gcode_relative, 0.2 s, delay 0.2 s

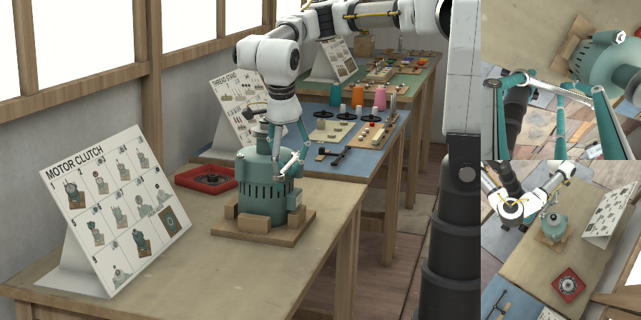R 396 -79 197, -2 -27 -96, -6 -96 27, 38, tips 0 -66 200, 5 2 198, -5 2 199. Base. Camera 59 1417 696, 28 -91 -29, -96 -29 1

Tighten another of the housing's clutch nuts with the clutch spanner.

G91 G1 X0.6 Y-0.3 Z-0.4 A-0.2 B0.1 C-0.4 S23.3
M100 (middle) 2.6 0.0 -0.2
